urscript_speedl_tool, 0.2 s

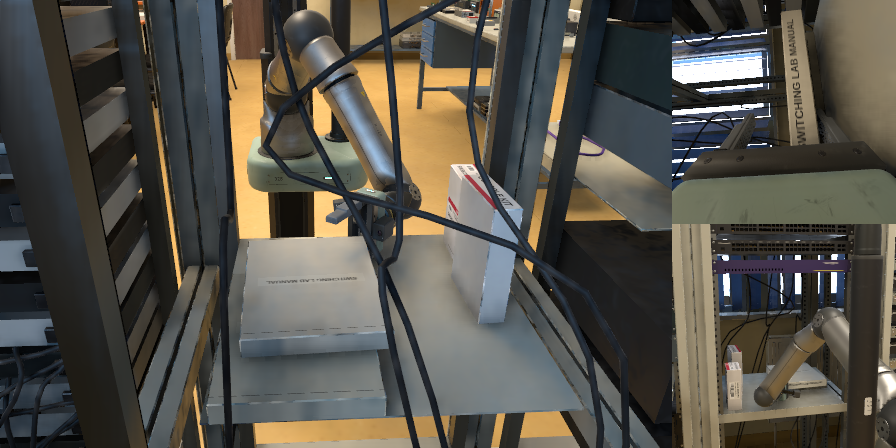R 0 403 759, -56 0 -83, 0 100 0, 84. Base. Camera 468, 0 43 90, 100 -1 0

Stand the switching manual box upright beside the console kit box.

speedl(in_tool([-0.001, 0.001, 0.001, 0.00, 0.00, 0.00]), a=5)
rq_move(144)
set_base([0.000, 0.000, 0.00])
